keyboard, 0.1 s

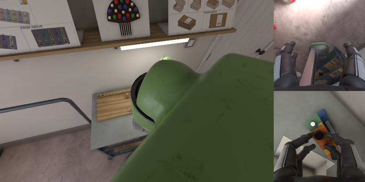R 220 712 649, 1 100 0, 63 0 78, 34, tips 18 -25 147, 18 25 147, -18 20 146, -18 -19 145. L -299 607 -562, 0 100 0, -82 0 58, 126, tips 18 74 147, 18 -74 147, -18 -74 147, -18 74 147. Base. Head -60 52. Camera 1666, 0 78 62, 100 0 0

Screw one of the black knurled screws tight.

R> d1 w1 q6
